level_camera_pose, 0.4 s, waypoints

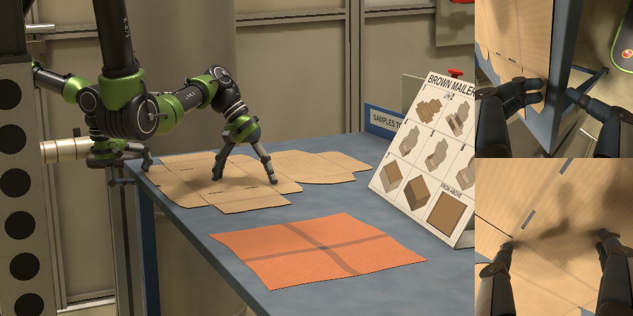R -2 518 1856, 1 100 -1, -91 1 41, 126, tips 0 -75 146, 12 74 146, -12 74 147. L -269 541 1969, 62 75 23, -70 67 -26, 29, tips 0 24 130, 12 -22 130, -12 -23 131. Base. Camera 536, -1 25 97, 100 4 0
R499630714501600499409501541126t500500500i500500500m500500500 L433635742562575523430567474029t500500500i500500500m500500500 B500500500

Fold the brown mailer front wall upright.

R499631714501600500409501542126t500501500m500498500 L433635742562575523429566474028t500499500
